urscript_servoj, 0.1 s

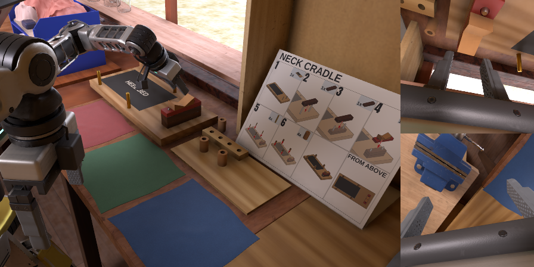R joints 140 46 -101 117 -48 98 -109, 302 -159 1156, 0 0 -100, 0 100 0, 110. L joints 86 89 -72 126 -117 97 -100, 388 450 1039, 38 43 -82, -74 67 0, 40. Torso joints 393. Base. Camera 520 -501 1517, -6 83 -56, 100 8 1
servoj([2.4418, 0.7997, -1.7569, 2.0454, -0.8341, 1.7017, -1.9043]) # right
rq_move(0) # right
servoj([1.4986, 1.5535, -1.2559, 2.2057, -2.0431, 1.6930, -1.7413]) # left
rq_move(161) # left
set_torso([0.393])
set_base([0.000, 0.000, 0.0000])

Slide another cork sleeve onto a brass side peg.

servoj([1.4897, 1.4245, -1.2509, 2.1730, -2.0599, 1.7335, -1.6871]) # left
set_base([0.000, 0.000, 0.0001])
